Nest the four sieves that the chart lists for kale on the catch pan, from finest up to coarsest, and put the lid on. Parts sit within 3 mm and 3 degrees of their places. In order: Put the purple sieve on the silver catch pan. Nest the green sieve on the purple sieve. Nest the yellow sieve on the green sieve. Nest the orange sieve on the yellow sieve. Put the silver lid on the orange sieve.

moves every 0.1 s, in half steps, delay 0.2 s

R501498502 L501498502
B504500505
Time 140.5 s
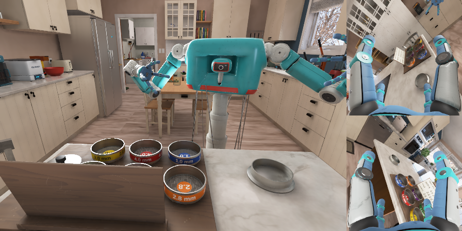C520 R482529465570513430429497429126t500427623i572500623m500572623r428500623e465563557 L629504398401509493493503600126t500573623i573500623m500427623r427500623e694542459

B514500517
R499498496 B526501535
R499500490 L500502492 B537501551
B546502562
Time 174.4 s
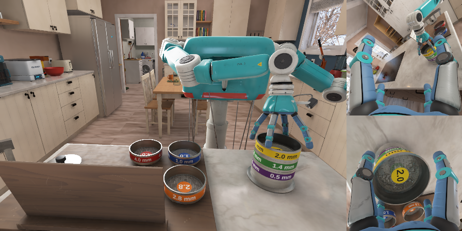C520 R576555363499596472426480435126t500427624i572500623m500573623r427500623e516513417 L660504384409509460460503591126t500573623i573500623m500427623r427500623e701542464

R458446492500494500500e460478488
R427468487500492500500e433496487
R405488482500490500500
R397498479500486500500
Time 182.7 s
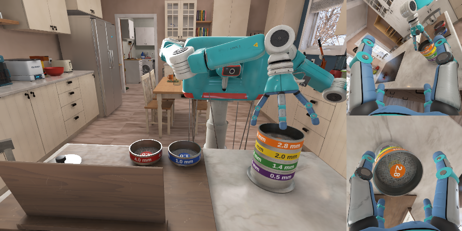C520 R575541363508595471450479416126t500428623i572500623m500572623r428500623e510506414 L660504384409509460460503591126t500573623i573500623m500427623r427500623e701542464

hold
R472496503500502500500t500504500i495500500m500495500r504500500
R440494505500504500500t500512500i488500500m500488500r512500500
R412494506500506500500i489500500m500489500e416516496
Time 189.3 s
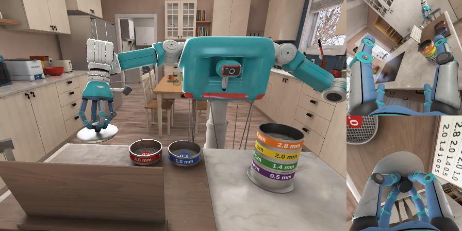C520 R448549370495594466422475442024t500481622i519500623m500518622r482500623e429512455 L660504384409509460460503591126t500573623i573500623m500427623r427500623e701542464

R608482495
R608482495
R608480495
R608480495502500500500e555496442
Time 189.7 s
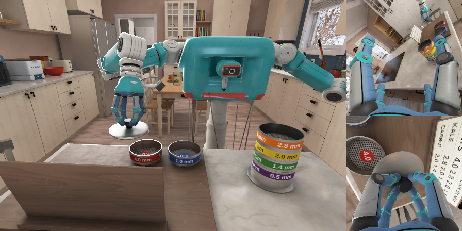C520 R472545368495594466422475442024t500481622i519500623m500518622r482500623e436514445 L660504384409509459460503591126t500573623i573500623m500427623r427500623e701542464

R608480497e561492443
R608480497
R608480495
R608482495e568472451
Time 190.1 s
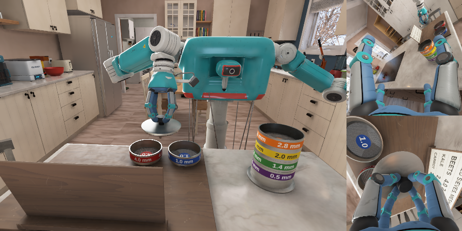C520 R495542367495594467422475442024t500481622i519500623m500518622r482500623e448514432 L660504384409509459460503591126t500573623i573500623m500427623r427500623e701542464

R610480497e570466455
R608480497e582476458
R608484495e588486464
R608486495e589482470
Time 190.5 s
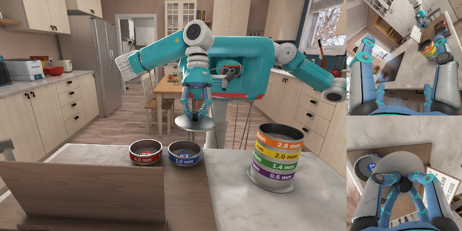C520 R519538366495594466422475442024t500481622i519500623m500518622r482500623e464509421 L660504384409509459460503591126t500573623i573500623m500427623r427500623e701542464

R608488497
R610490497
R610494495
R606496495
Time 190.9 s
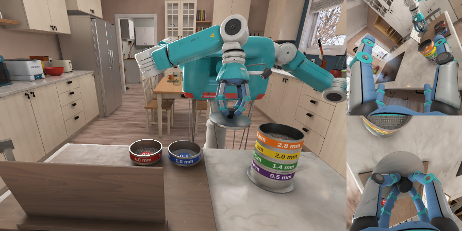C520 R543536364495594467422476442024t500481622i519500623m500518622r482500623e484505414 L660504384409509459460503591126t500573623i573500623m500427623r427500623e701542464

R596498496
R580498498
R562498499
R540498500
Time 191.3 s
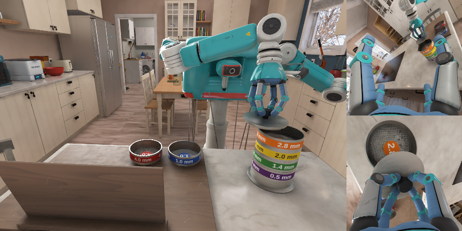C520 R568536363495594467422476442024t500481622i519500623m500518622r482500623e510501414 L660504384409509459460503591126t500573623i573500623m500427623r427500623e701542464

hold
hold
hold
Ri491499496m501492496r509499496
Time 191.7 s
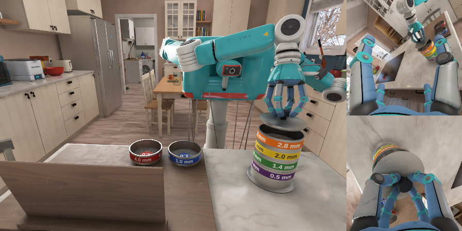C520 R575536363495594467422475442024t500481622i519500623m500518622r482500623e516500415 L660505384409509460460503591126t500573623i573500623m500427623r427500623e701542464

R502500502i491499496r509499496
R502512502498500498500i491499496r509499496
R504526502496500498500i491499496m501492497r509499496
R502528502i491499496r509499496
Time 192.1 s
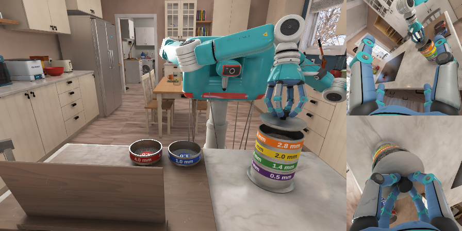C520 R575536363495594466422476442024t500481622i519500623m500518622r482500623e515500415 L660504384409509460460503591126t500573623i573500623m500427623r427500623e701542464

R502522502i491499496m501492497r509499496
R500516502i491499496m501492497r509499496
R500512502i491499496m501492497r509499496
R500504502i491499496m501492497r509499496
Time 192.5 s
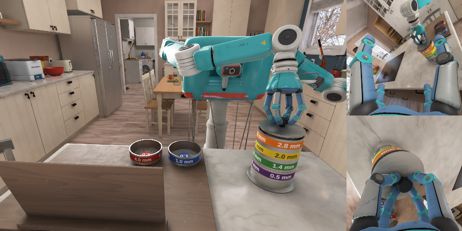C520 R576542363496594465422475442024t500481622i519500623m500519622r482500623e515505415 L660504384409509460460503591126t500573623i573500623m500427623r427500623e701542464

Ri491499496m501492497r509499496
R500498502i491499496m501492497r509499496
Rt500506497i491499496m501492497r509499496
Ri491499496m501492497r508499496
Ri491499496m501492497r508499496
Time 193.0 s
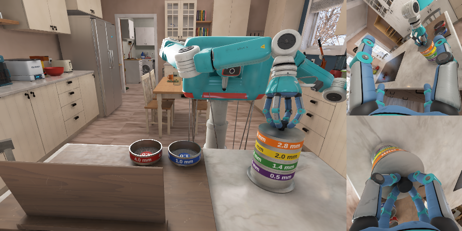C520 R576544363496594465422475442023t500482622i519500623m500519622r482500623e514506415 L660504384409509460460503591126t500573623i573500623m500427623r427500623e701542464

Ri491499496m501492497r508499496
R500498502i491499496r509499496
Ri491499496r509499496
Ri491499496r509499496
Ri491499496r509499496
Ri491499496r508499496
Rt500503498i496499498m500496498r504499498
Rt500499500i499500500m500499500r500500501
R500496502t500499500i501500500m500502500r499500500
Rt500497500i503500500m500503500r497500500
Rt500496500i504500500m500504500r496500499
R500494502t500492500i509500500m500508500r491500500
R500486502t500484501i516500501m500516501r483500501
R500472502t500477501i523500501m500523501r477500501e498480498
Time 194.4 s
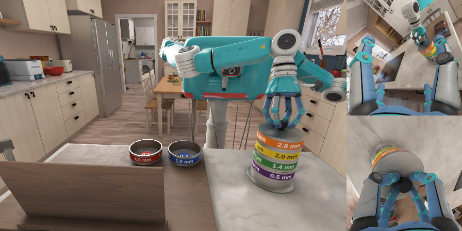C520 R576544363496594465422475442030t500478622i521500623m500521623r479500623e514506415 L660504384409509460460503591126t500573623i573500623m500427623r427500623e701542464

R498456506i519500500m500519500r481500500
R493442514
R482444533
R467456557e448484490
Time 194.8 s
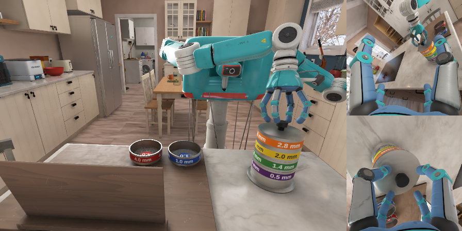C520 R575539363496594465422475442071t500457623i541500624m500541624r459500624e514502415 L660504384409509460460503591126t500573623i573500623m500427623r427500623e701542464

R456472576e424476491
R450484584e418464492
R452490584e426458499 Le498502500
R454494580e438458503
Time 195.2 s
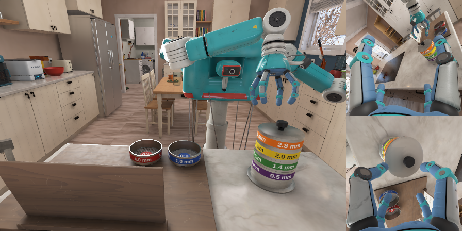C520 R569530374497593464422475443079t500453623i546500623m500546623r454500623e504497413 L660504384409509460460503591126t500573623i573500623m500427623r427500623e701542464

R461494568e446452508
R467496557e458464508
R480496539
R493496518
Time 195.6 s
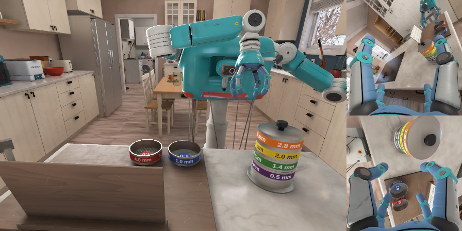C520 R558528392497593464422475442080t500453623i547500623m500546623r454500623e487486414 L659505384409509460460503591126t500573623i573500623m500427623r427500623e701542464

hold
hold
hold
hold
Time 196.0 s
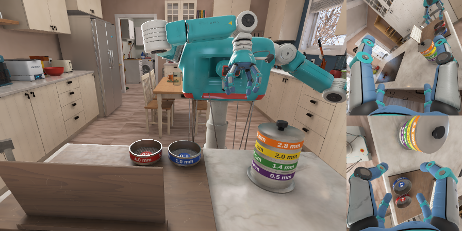C520 R557528395497593465422475442080t500453623i547500623m500546623r454500623e486486414 L660504384409509460460503591126t500573623i573500623m500427623r427500623e701542463

hold
hold
hold
hold
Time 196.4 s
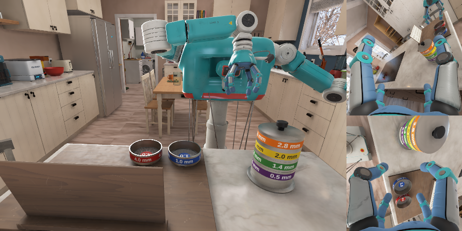C520 R557528395497594465422475442080t500453623i547500623m500546623r454500623e486486414 L660504384409509460460503591126t500573623i573500623m500427623r427500623e701542464

hold
hold
hold
hold
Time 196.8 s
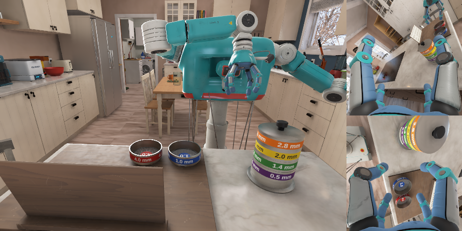C520 R557528395497594465422475442080t500453623i547500623m500546623r454500623e486486414 L660504384409509460460503591126t500573623i573500623m500427623r427500623e701542464

done
